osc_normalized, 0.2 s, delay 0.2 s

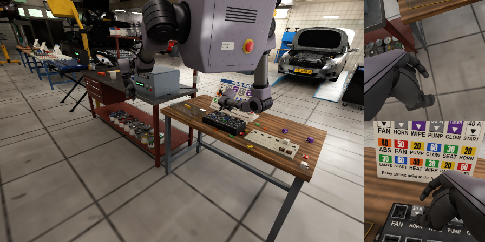R 429 -429 98, 48 16 -86, 17 -98 -8, 19, tips 14 22 124, 22 68 125, 5 45 63, -12 43 56, -28 40 51. L 599 260 218, -46 34 -82, -51 65 56, 24, tips 15 -20 124, 23 -73 125, 5 -44 74, -11 -40 66, -27 -38 59. Base. Camera -567 431 631, 80 -40 -46, -43 -90 4

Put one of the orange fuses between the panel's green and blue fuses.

[-0.257, -0.235, -0.014, -0.019, 0.141, -0.049, 0.61, 0.000, 0.000, 0.000, 0.000, 0.000, 0.000, 0.000, 0.006, 0.017, 0.001, -0.008, 0.024, 0.001, -0.005, 0.018, 0.000, 0.000, 0.000, 0.000, 0.000, 0.000, 0.51, 0.000, 0.000, 0.000, 0.000, 0.000, 0.000, 0.000, 0.000, 0.000, 0.000, 0.000, 0.000, 0.000, 0.000, 0.000, 0.000, 0.000, 0.000]
